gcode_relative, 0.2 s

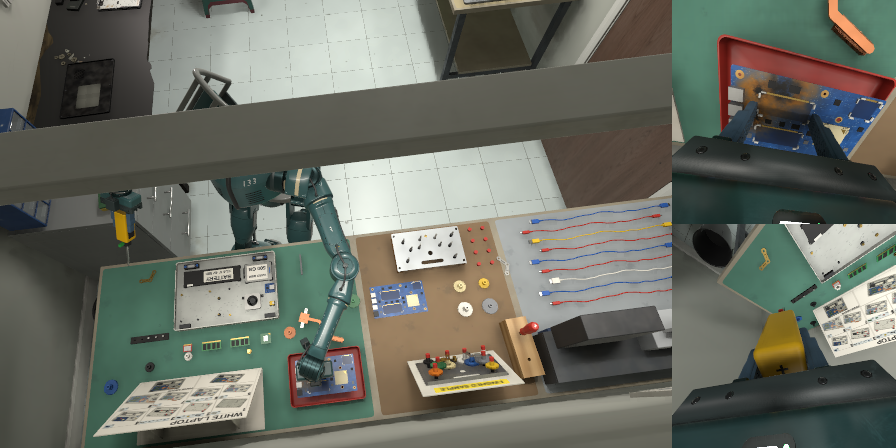R 336 -289 350, 58 -8 -81, 14 99 0, 42. L 601 380 68, 0 0 -100, -35 94 0, 72. Base. Camera 676 512 1529, -38 -12 -92, -24 97 -3

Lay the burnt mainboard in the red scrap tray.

T1 G91 G1 X0.0 Y0.0 Z0.0 A0.0 B0.0 C0.0 S32.0
T2 G91 G1 X1.1 Y1.7 Z-8.8 A0.0 B0.0 C0.0 S62.2
